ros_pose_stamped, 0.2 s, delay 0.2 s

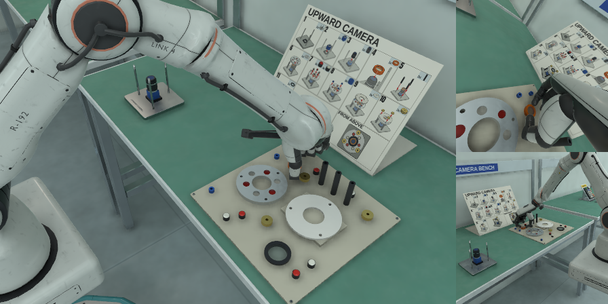R 708 -130 4, 9 -4 -100, 81 58 5, 13, tips 24 41 154, 25 90 157, 9 62 98, -14 57 87, -30 57 79. Camera 101 -565 720, 48 56 -68, 76 -65 0
pose: {position: {x: 0.7077, y: -0.1300, z: 0.0040}, orientation: {x: 0.457, y: 0.888, z: 0.002, w: 0.050}}
gripper: {position: 0.0134}
thumb: {thumb_x: 0.0243, thumb_y: 0.0410, thumb_z: 0.1545}
index: {index_x: 0.0246, index_y: 0.0897, index_z: 0.1568}
middle: {middle_x: 0.0092, middle_y: 0.0618, middle_z: 0.0975}
ring: {ring_x: -0.0136, ring_y: 0.0569, ring_z: 0.0875}
little: {little_x: -0.0297, little_y: 0.0569, little_z: 0.0786}

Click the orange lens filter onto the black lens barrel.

pose: {position: {x: 0.7072, y: -0.1303, z: 0.0090}, orientation: {x: 0.457, y: 0.888, z: 0.001, w: 0.049}}
gripper: {position: 0.0000}
thumb: {thumb_x: 0.0244, thumb_y: 0.0440, thumb_z: 0.1535}
index: {index_x: 0.0246, index_y: 0.0862, index_z: 0.1556}
middle: {middle_x: 0.0092, middle_y: 0.0623, middle_z: 0.0950}
ring: {ring_x: -0.0138, ring_y: 0.0591, ring_z: 0.0838}
little: {little_x: -0.0297, little_y: 0.0574, little_z: 0.0766}
